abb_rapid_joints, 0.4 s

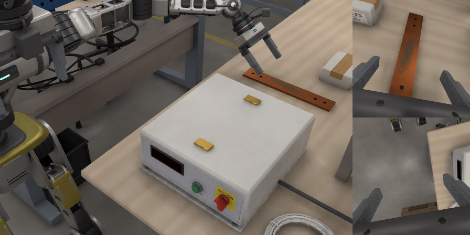R joints 143 16 -98 82 140 -104 69, 340 -33 353, 0 0 -100, 0 100 0, 110. L joints 130 96 -131 57 -58 52 -50, 417 712 74, 74 0 -67, 1 -100 0, 110. Torso joints 423. Camera 849 -278 725, -48 59 -65, 77 63 0
T_ROB_R: MoveAbsJ [143.2,16.1,-98.2,82.2,140.0,-103.6,68.7], vmax, fine, tool0;
T_ROB_R: g_MoveTo 110.0;
T_ROB_L: MoveAbsJ [130.5,95.8,-130.6,56.7,-58.0,52.0,-50.2], vmax, fine, tool0;
T_ROB_L: g_MoveTo 110.0;
Set_torso [423.3];

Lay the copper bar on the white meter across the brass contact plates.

T_ROB_R: MoveAbsJ [143.1,16.0,-98.2,82.2,139.9,-103.6,68.6], vmax, fine, tool0;
T_ROB_L: MoveAbsJ [129.2,92.8,-134.6,54.5,-51.7,49.4,-52.8], vmax, fine, tool0;
